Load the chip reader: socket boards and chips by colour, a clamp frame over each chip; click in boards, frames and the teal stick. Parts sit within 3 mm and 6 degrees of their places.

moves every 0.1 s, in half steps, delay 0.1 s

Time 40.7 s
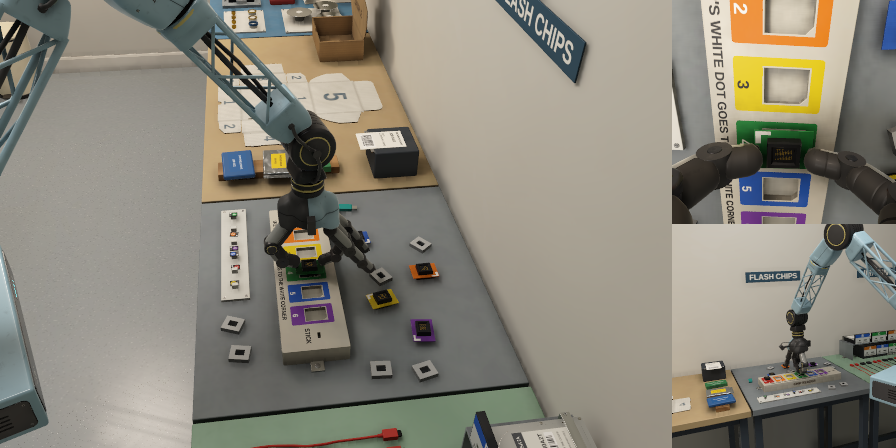C538 R491710483500600499599500513036t500469658i530617663m500528661r470616665e420554455

R502520498r500505496
R500520498i500505496
R500524498r500505496
R498528500r500505495
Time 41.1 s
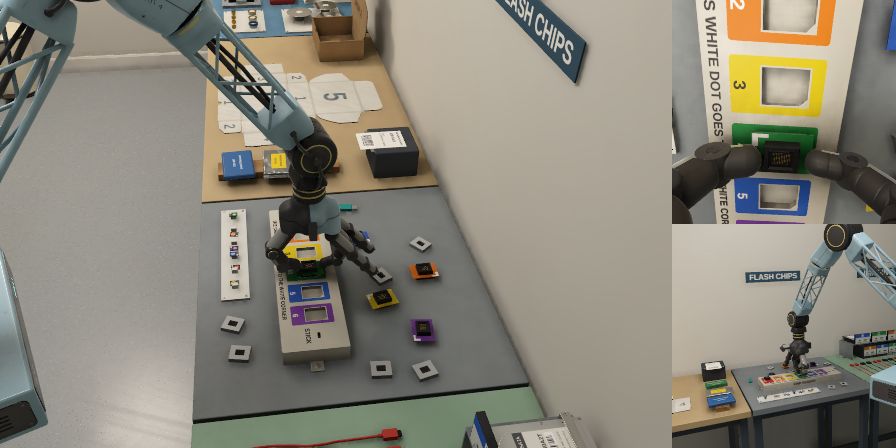C538 R491712483500600500599500514036t500469657i530624658m500528658r470619662e422555455

R498526500r500505496
Rt500501501i500499501m500500502r500503497
Rt500502501i500494505m500498501r500500499
Ri500493506r500497502
R500514498i500494505r500499501
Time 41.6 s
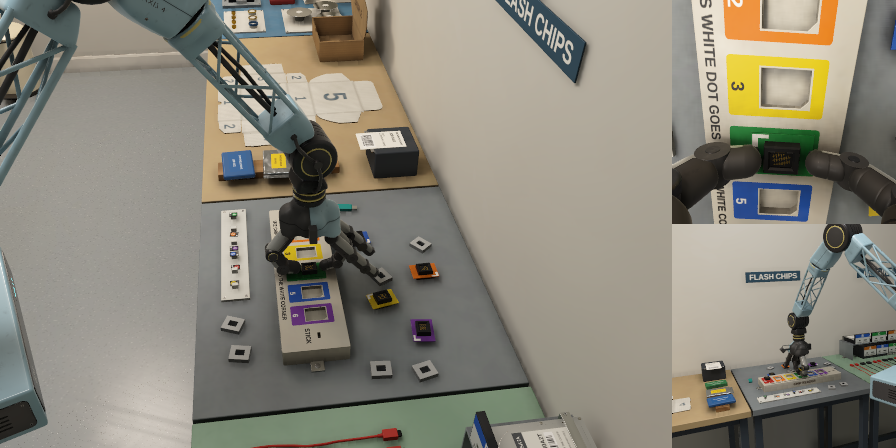C538 R491713483499600500599501514036t500469656i530621660m500528657r470618663e423556455

R500492500t500500502i500499501m500500502r500505496
R504470500500494500500t500498502i500504497m500502503r500505496
R524462503500462498500t500496501i500507494m500505502r500505496
R546466506500428498500t500502501m500499501r500505495e525498473
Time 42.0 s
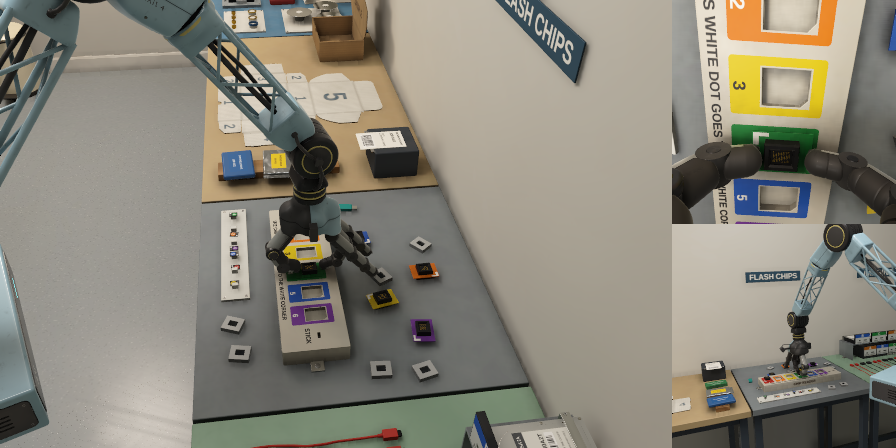C538 R491711483499600500599501516036t500469657i530619662m500528659r470619662e422555454

R560484507500410500500t500503500i500502498m500497500r500504496e545510470
R562490507500406502500t500504499i500497502m500495498r500499500e553516468
R560492505500406500500t500502500i500502498m500499500r500504496e554518465
R560494507502406500500t500501500i500502498m500498500r500505496e552520466
